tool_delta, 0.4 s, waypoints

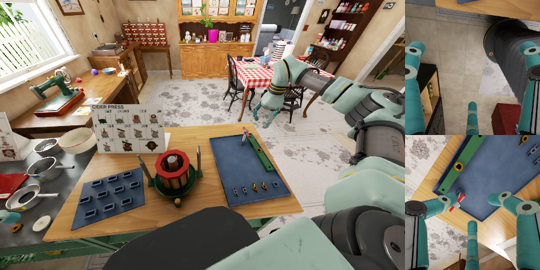R 303 398 523, 0 100 0, -94 -1 -33, 53, tips 0 -34 146, 30 17 146, -30 17 146. L -443 309 28, 0 100 0, 74 0 67, 142, tips 0 82 147, 71 -41 147, -71 -41 147. Base. Head -22 43. Camera 674, 1 69 73, 100 -1 0

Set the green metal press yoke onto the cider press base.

R499449589501499518500t500500500i500499500m500500500 L500500500500500500500 B500500500
